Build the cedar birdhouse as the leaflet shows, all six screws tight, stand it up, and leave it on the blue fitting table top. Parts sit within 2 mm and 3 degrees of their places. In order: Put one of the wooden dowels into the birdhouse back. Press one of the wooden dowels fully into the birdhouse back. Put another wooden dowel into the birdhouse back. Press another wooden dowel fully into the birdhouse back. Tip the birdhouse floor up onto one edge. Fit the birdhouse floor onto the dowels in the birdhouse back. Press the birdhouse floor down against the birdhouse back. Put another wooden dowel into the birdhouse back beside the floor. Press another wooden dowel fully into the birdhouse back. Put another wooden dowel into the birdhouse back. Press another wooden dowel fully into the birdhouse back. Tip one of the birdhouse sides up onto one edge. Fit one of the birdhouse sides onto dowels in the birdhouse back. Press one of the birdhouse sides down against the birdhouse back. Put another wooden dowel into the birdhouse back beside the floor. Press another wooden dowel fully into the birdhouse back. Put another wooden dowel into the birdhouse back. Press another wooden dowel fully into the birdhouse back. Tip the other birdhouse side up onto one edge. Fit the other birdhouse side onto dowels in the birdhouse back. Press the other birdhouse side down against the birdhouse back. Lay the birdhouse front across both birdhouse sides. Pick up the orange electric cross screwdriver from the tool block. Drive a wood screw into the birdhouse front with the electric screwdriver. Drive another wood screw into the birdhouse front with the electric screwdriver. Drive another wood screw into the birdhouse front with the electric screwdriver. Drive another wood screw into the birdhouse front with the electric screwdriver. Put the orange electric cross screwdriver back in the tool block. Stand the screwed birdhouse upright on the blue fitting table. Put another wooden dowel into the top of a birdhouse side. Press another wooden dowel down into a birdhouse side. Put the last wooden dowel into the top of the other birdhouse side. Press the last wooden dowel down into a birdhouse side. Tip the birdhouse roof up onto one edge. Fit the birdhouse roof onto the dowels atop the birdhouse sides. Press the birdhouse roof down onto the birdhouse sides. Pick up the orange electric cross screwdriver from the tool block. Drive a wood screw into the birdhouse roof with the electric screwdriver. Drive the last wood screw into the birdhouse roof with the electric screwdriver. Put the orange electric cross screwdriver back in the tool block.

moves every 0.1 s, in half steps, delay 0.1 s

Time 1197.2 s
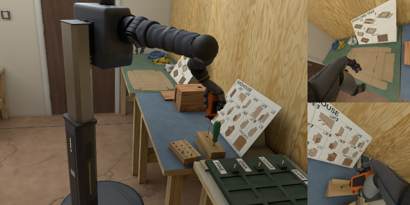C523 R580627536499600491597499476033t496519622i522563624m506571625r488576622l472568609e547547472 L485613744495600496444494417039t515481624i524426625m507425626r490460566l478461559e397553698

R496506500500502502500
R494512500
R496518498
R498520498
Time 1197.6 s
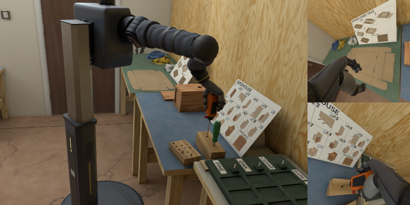C523 R579629536498600492597500475033t496519622i522563624m506571625r488576622l472568609e547548473 L485613744495600496444494417039t515481624i524426625m507425626r490460566l478461559e397554698

R498526500
R498532500
R498540500
R500544500
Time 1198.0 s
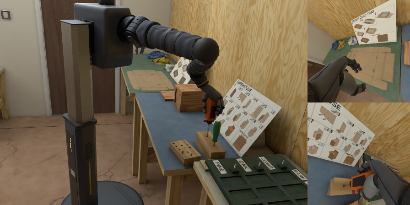C523 R579635536498600492597500475033t496519622i522563624m506571625r488576622l472568609e548550474 L485613744495600496444494417039t515481624i524426625m507425626r490460566l478461559e397553698

R500538500
R498530500
R498522500
R498516500
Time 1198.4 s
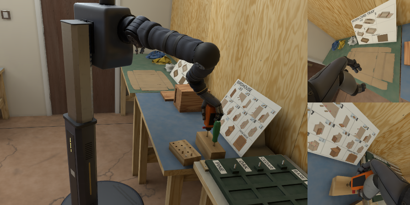C523 R579643536498600492597500475033t496519622i522563624m506571625r488576622l472568609e550555476 L485613744495600496444494417039t515481624i524426625m507425626r490460566l478461559e397553698

R500508500
hold
hold
hold
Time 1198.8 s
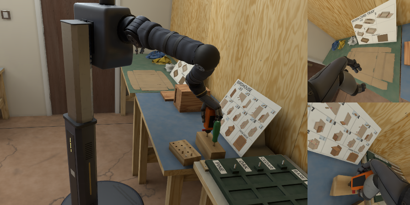C523 R579646536498600492597500475033t496519622i522563624m506571625r488576622l472568609e551556477 L485613744495600496444494417039t515481624i524426625m507425626r490460566l478461559e397553698

R500498500t503519497i499493498m499495499r501498500
R500496500498500500500t500501500i500499500m500499500r500499500
R500482500t500499500i500502500m500502500r500502500l500502500
R500464500t500498500i500503500m501503500r500503500l500503500
R498444500t500498499i500504500m500504500r500505500l500505500
R496434500500500500500t505495501i500508501m500506500r500506500l500510500
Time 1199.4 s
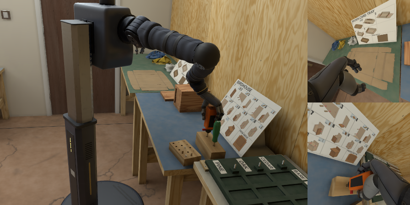C523 R579641536498600491597499475039t495516622i522566624m507573625r488579622l472570609e550555476 L485613744495600496444494417039t515481624i524426625m507425626r490460566l478461559e397553698

R498428500t512498502i500509501m498504500r500502500
R500432500t514500502i499508501m498501500r500498500
R500442500t512503501r500495500
R500458500t508503501l501501500
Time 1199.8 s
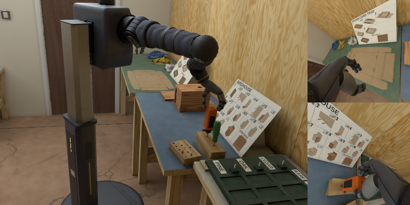C523 R579626536499600491597499475048t508513624i521576625m505577625r488581622l472579609e547548473 L484613744495600496444494417039t515481624i524426625m507425626r490460566l478461559e397553698

R500476500i500501500
hold
Rt502501500
hold
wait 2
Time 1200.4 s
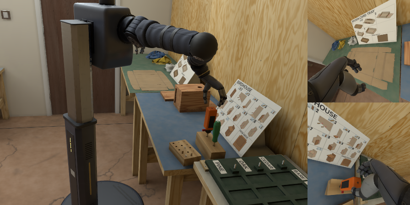C523 R579622536498600491597499475045t515517624i521577625m505577625r488578622l473580609e546545471 L485613744495600496444494417039t515481624i524426625m507425626r490460566l478461559e397554698

B500500497
B500500487
B500500472
R500500496 L504500498 B500500456
L506498496 B500500444
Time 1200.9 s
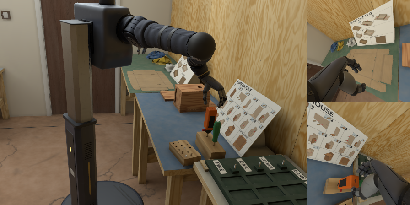C523 R578622531498600491596499471045t515517624i521577625m505577625r488578622l473580609e542546467 L491613742495600496441494419039t515481624i524426625m507425626r490460566l478461559e402553699

B500500435
R500500496 L502498498 B500500429
B500500426
B500500426
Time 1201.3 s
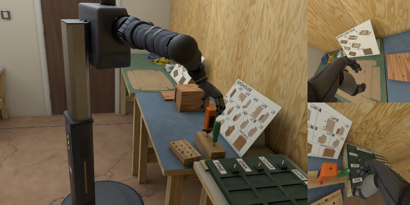C523 R569622506496600491589499454045t515517624i521577625m505577625r488578622l473580609e523545450 L524613730495600497427494431039t515481624i524426625m507425626r490460566l478461559e428554704

B500500429
R500500500 B500500435
B500500444
B500500456
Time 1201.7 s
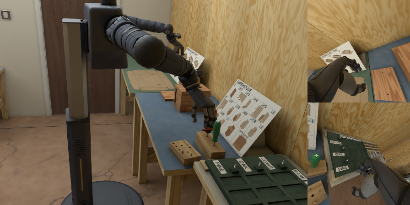C523 R554622480495600492578499437045t515517624i521577625m505577625r488578622l473580609e497545436 L556613708494600498415494448039t515481624i524426625m507425626r490460566l478461559e458554704

L498500502 B499500470
R500498504 L496500504 B499500486
R502498506 L494500506
hold
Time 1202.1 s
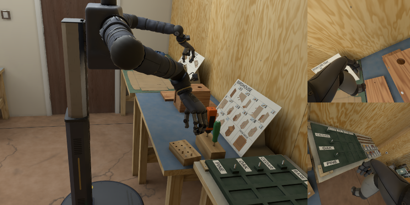C523 R546622469494600493571499430045t515517624i521577625m505577625r488578622l473580609e484545431 L569613697494600499410494457039t515481624i524426625m507425626r490460566l478461559e471554701

hold
hold
hold
hold
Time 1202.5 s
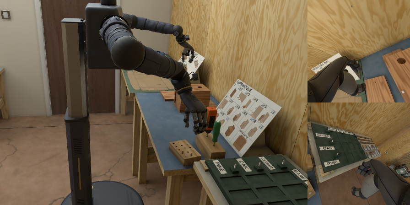C523 R546622470494600493571499430045t515517624i521577625m505577625r488578622l473580609e485546431 L569613698494600499410494456039t515481624i524426625m507425626r490460566l478461559e470553701

hold
R500500500
hold
hold
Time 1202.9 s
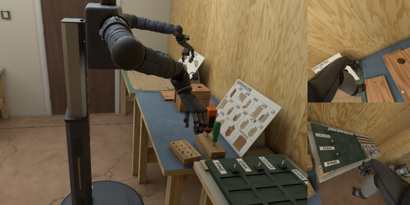C523 R546622470494600493571499430045t515517624i521577625m505577625r488578622l473580609e485546431 L569613697494600499410494456039t515481624i524426625m507425626r490460566l478461559e470554702

L510512484500502500500
L525524471500506498500
L539538455500510498500
L547546445500512496500
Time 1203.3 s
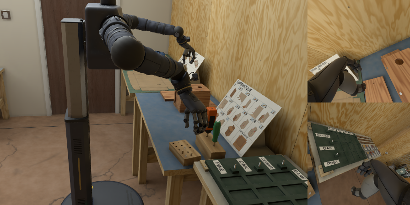C523 R546622470494600493571499430045t515517624i521577625m505577625r488578622l473580609e485545431 L571615694494600499409494458039t515481624i524426625m507425626r490460566l478461559e473555701

L551552437500512496500
L552552435500512496500
L552552435500514496500
L551552437502514496500e553524463
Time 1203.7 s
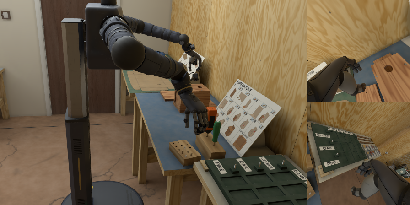C523 R546622470494600493571499430045t515517624i521577625m505577625r488578622l473580609e485545431 L582626682496600499406496466039t515480624i524426625m507425626r490460566l478461559e483561695

L551552437502512496500
L549548441500512496500
L539542451500510496500
L531530463500508496500
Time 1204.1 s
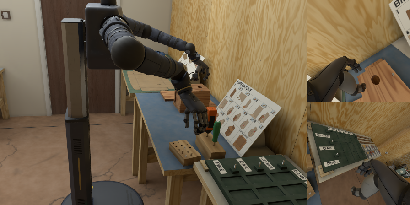C523 R546622470494600493571499430045t515517624i521577625m505577625r488578622l473580609e485545431 L593637669499600500403499476039t515480624i524426625m507425626r490460566l478461559e495567686

L516516480
L504504494
hold
hold
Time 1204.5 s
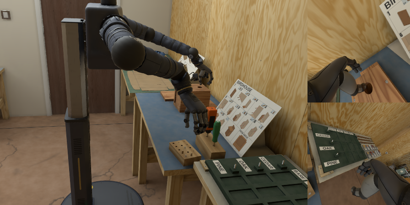C523 R546622470494600493571499430045t515517624i521577625m505577625r488578622l473580609e485545431 L597641664500600500402500479039t515480624i524426625m507425626r490460566l478461559e499570682

hold
hold
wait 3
L500500502
hold
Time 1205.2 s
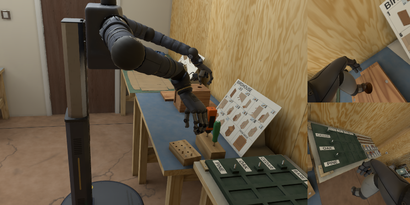C523 R546622470494600493571499430045t515517624i521577625m505577625r488578622l473580609e485545431 L597641664500600500402500479039t515480624i524426625m507425626r490460566l478461559e499570682

hold
hold
L500510500
L500522498
L498530498
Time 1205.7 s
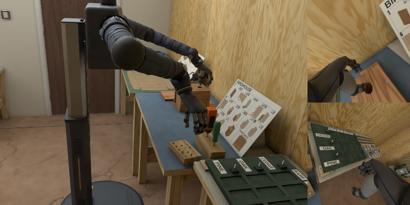C523 R546622470494600493571499430045t515517624i521577625m505577625r488578622l473580609e485545431 L597642664500600500402500479039t515480624i524426625m507425626r490460566l478461559e499570682

L500530498
L500528498
L500522500
hold
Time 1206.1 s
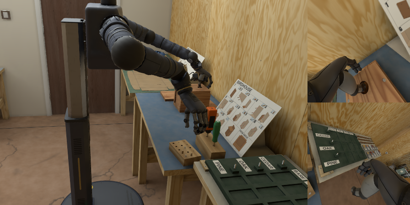C523 R546622470494600493571499430045t515517624i521577625m505577625r488578622l473580609e485545431 L597648664500600500402500479039t515480624i524426625m507425626r490460566l478461559e499573680

L500504500
hold
Lt500495500i500504500m500506500
hold
Lt500495500i500505500m500506500
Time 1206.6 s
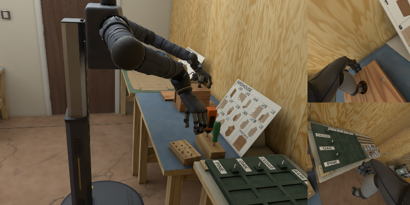C523 R546622470494600493571499430045t515517624i521577625m505577625r488578622l473580609e485545431 L597649664500600500402500479035t515478624i524428625m507428626r490460566l478461559e500574680

Lt500496500i500504500m500506500
Lt500501500i500504500m500506500
Lt500501500i500505500m500503500
Li500505500m500501499
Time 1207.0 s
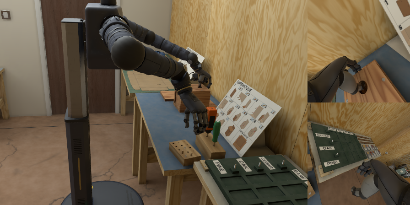C523 R546622470494600493571499430045t515517624i521577625m505577625r488578622l473580609e485545431 L597649664500600500402500479028t515477625i524433625m507434626r490460566l478461559e500574680

L498500500t500490498i499503499m499506498
Lt503470491i498511496m499515494r500500497l501500498
Lt505455480i497520492m499523489
L494494500500500496500t506452475i497524490m499526486r500500497l501500497
L484484498502500490500i497525490m497527486r500500497
